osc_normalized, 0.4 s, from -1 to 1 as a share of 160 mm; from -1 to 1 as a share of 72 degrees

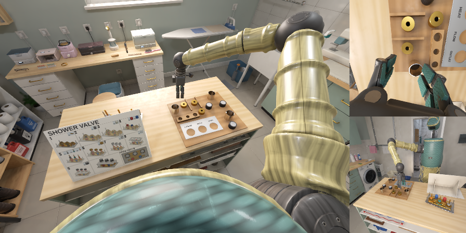R 801 -251 1014, -1 0 -100, -97 26 0, 65. Base. Head -16 50. Camera 124 -22 1615, 62 -17 -77, -27 -96 0

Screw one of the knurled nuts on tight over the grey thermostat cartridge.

[0.005, -0.182, -0.417, 0.006, 0.004, 0.170, -0.17, 0.000, 0.000, 0.000, 0.000, 0.000]
